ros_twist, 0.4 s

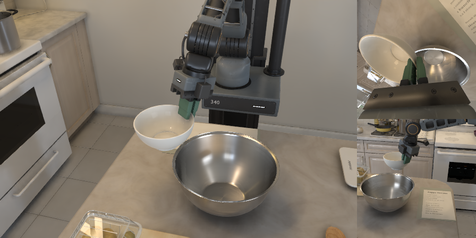R 620 -51 211, 21 -19 -96, -74 61 -28, 6. Camera 1308 131 659, -80 -24 -55, -26 96 -3

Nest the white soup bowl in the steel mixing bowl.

twist: {linear: {x: 0.045, y: 0.213, z: 0.001}, angular: {x: 0.00, y: 0.00, z: 0.00}}
gripper: {position: 0.000}
